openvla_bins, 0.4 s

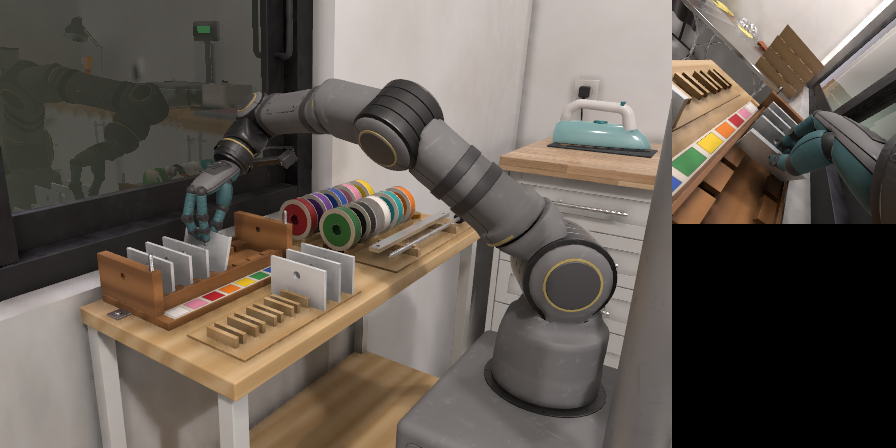R -195 15 832, -10 99 12, -60 4 -80, 1, tips 13 32 104, 17 44 106, 3 46 105. Base. Camera 322, 2 -95 -30

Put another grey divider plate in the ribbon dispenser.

124 133 124 136 130 122 0 128 128 128 128 128 128 128 128 128 128 128 128
